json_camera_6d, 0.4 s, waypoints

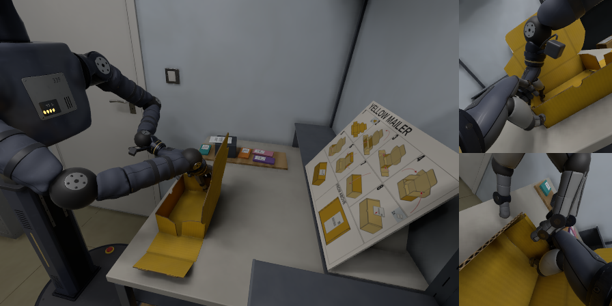R -91 144 878, 20 87 44, 7 -46 88, 4, tips 15 40 122, 21 59 125, 5 58 124, -12 58 120, -27 57 109. L -181 89 858, 42 89 18, -85 32 41, 44, tips 15 -18 124, 21 -75 125, 4 -77 124, -12 -76 122, -27 -78 109. Base. Camera 564, 4 -88 -47
{"right": {"position": [-0.091, 0.144, 0.878], "rotation": [-0.976, 0.147, 0.158, 0.074, -0.462, 0.884], "gripper": 0.004, "thumb": [0.015, 0.040, 0.122], "index": [0.021, 0.059, 0.125], "middle": [0.005, 0.058, 0.124], "ring": [-0.012, 0.058, 0.120], "little": [-0.027, 0.057, 0.109]}, "left": {"position": [-0.181, 0.089, 0.858], "rotation": [-0.304, 0.327, -0.895, -0.854, 0.323, 0.409], "gripper": 0.044, "thumb": [0.015, -0.018, 0.124], "index": [0.021, -0.075, 0.125], "middle": [0.004, -0.077, 0.124], "ring": [-0.012, -0.076, 0.122], "little": [-0.027, -0.078, 0.109]}, "base": [0.000, 0.000, 0.000]}

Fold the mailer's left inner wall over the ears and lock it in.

{"right": {"position": [-0.090, 0.144, 0.878], "rotation": [-0.978, 0.144, 0.154, 0.071, -0.461, 0.884], "gripper": 0.006, "thumb": [0.015, 0.038, 0.123], "index": [0.021, 0.061, 0.125], "middle": [0.004, 0.060, 0.124], "ring": [-0.012, 0.060, 0.120], "little": [-0.027, 0.059, 0.109]}, "left": {"position": [-0.180, 0.103, 0.866], "rotation": [-0.298, 0.321, -0.899, -0.875, 0.284, 0.392], "gripper": 0.042, "thumb": [0.015, -0.018, 0.124], "index": [0.021, -0.076, 0.125], "middle": [0.004, -0.073, 0.129], "ring": [-0.012, -0.076, 0.122], "little": [-0.027, -0.078, 0.109]}, "base": [0.000, 0.000, 0.000]}
